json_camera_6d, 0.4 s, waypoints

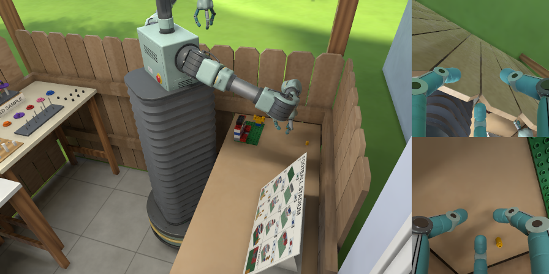R 409 -44 1470, 4 77 64, -21 -62 76, 40, tips 0 -28 146, 24 14 146, -24 14 146. L 0 -639 1614, 4 77 64, 75 -45 49, 60, tips 0 38 146, 33 -19 147, -33 -19 147. Base. Camera 1014, -5 -77 -64
{"right": {"position": [0.409, -0.044, 1.470], "rotation": [-0.977, 0.167, -0.135, -0.210, -0.618, 0.757], "gripper": 0.040, "thumb": [0.000, -0.028, 0.146], "index": [0.024, 0.014, 0.146], "middle": [-0.024, 0.014, 0.146]}, "left": {"position": [0.000, -0.639, 1.614], "rotation": [-0.663, -0.455, 0.595, 0.748, -0.447, 0.491], "gripper": 0.060, "thumb": [0.000, 0.038, 0.146], "index": [0.033, -0.019, 0.147], "middle": [-0.033, -0.019, 0.147]}, "base": [0.000, 0.000, 0.000]}

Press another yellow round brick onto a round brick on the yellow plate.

{"right": {"position": [0.536, -0.006, 1.463], "rotation": [-0.976, 0.172, -0.132, -0.211, -0.615, 0.760], "gripper": 0.040, "thumb": [0.000, -0.027, 0.147], "index": [0.024, 0.014, 0.146], "middle": [-0.024, 0.014, 0.146]}, "left": {"position": [0.000, -0.640, 1.614], "rotation": [-0.663, -0.455, 0.595, 0.748, -0.448, 0.490], "gripper": 0.060, "thumb": [0.000, 0.037, 0.146], "index": [0.033, -0.019, 0.146], "middle": [-0.033, -0.019, 0.146]}, "base": [0.000, 0.000, 0.000]}
